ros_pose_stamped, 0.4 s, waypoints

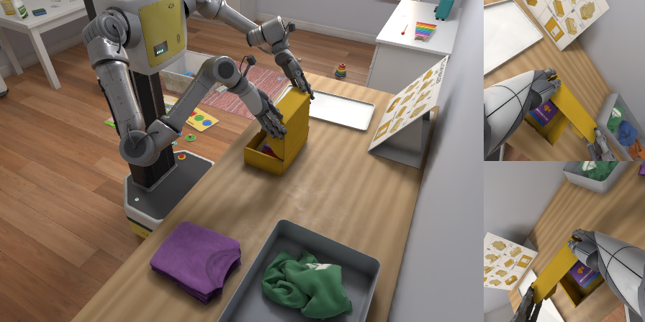R 621 -48 1016, 31 88 -37, 56 -48 -67, 40, tips 30 105 101, 29 155 105, 4 166 110, -19 157 104. L 622 43 1017, 29 -88 -36, -57 -47 67, 39, tips 30 -105 101, 29 -155 105, 5 -166 110, -19 -158 104. Base. Camera 993 -929 1633, -37 63 -68, 86 50 0
right_pose: {position: {x: 0.6209, y: -0.0479, z: 1.0160}, orientation: {x: -0.809, y: -0.174, z: -0.296, w: 0.478}}
right_gripper: {position: 0.0397}
right_thumb: {thumb_x: 0.0304, thumb_y: 0.1045, thumb_z: 0.1013}
right_index: {index_x: 0.0291, index_y: 0.1547, index_z: 0.1047}
right_middle: {middle_x: 0.0044, middle_y: 0.1662, middle_z: 0.1098}
right_ring: {ring_x: -0.0190, ring_y: 0.1572, ring_z: 0.1037}
left_pose: {position: {x: 0.6224, y: 0.0428, z: 1.0167}, orientation: {x: 0.806, y: -0.181, z: 0.291, w: 0.483}}
left_gripper: {position: 0.0395}
left_thumb: {thumb_x: 0.0305, thumb_y: -0.1047, thumb_z: 0.1010}
left_index: {index_x: 0.0289, index_y: -0.1550, index_z: 0.1045}
left_middle: {middle_x: 0.0045, middle_y: -0.1658, middle_z: 0.1102}
left_ring: {ring_x: -0.0193, ring_y: -0.1578, ring_z: 0.1035}
base: {forward: 0.0000, left: 0.0000, turn_left: 0.000}

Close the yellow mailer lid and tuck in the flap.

right_pose: {position: {x: 0.6032, y: -0.0369, z: 1.0031}, orientation: {x: -0.792, y: -0.180, z: -0.356, w: 0.462}}
right_gripper: {position: 0.0393}
right_thumb: {thumb_x: 0.0306, thumb_y: 0.1046, thumb_z: 0.1015}
right_middle: {middle_x: 0.0044, middle_y: 0.1657, middle_z: 0.1104}
right_ring: {ring_x: -0.0190, ring_y: 0.1551, ring_z: 0.1068}
left_pose: {position: {x: 0.6045, y: 0.0321, z: 1.0044}, orientation: {x: 0.791, y: -0.188, z: 0.350, w: 0.465}}
left_gripper: {position: 0.0394}
left_thumb: {thumb_x: 0.0302, thumb_y: -0.1036, thumb_z: 0.1020}
left_index: {index_x: 0.0288, index_y: -0.1551, index_z: 0.1045}
left_middle: {middle_x: 0.0050, middle_y: -0.1660, middle_z: 0.1100}
left_ring: {ring_x: -0.0184, ring_y: -0.1558, ring_z: 0.1060}
base: {forward: 0.0000, left: -0.0001, turn_left: 0.001}
